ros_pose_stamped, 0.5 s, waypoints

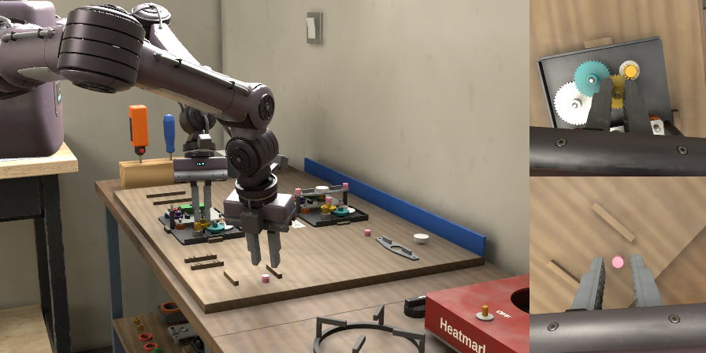R 476 -262 62, 15 21 -97, 82 -58 0, 25. L 405 19 60, -3 -34 -94, -100 8 0, 10. Base. Camera 222 -1383 487, 21 95 -24, 98 -22 -1
right_pose: {position: {x: 0.4762, y: -0.2621, z: 0.0624}, orientation: {x: -0.880, y: -0.457, z: -0.116, w: 0.061}}
right_gripper: {position: 0.0246}
left_pose: {position: {x: 0.4053, y: 0.0194, z: 0.0599}, orientation: {x: 0.667, y: -0.725, z: 0.117, w: 0.126}}
left_gripper: {position: 0.0103}
base: {forward: 0.0000, left: 0.0000, turn_left: 0.000}

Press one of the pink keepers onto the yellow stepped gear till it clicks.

right_pose: {position: {x: 0.4759, y: -0.2609, z: 0.0335}, orientation: {x: -0.880, y: -0.457, z: -0.117, w: 0.061}}
right_gripper: {position: 0.0000}
left_pose: {position: {x: 0.4051, y: 0.0193, z: 0.0603}, orientation: {x: 0.666, y: -0.725, z: 0.117, w: 0.126}}
left_gripper: {position: 0.0253}
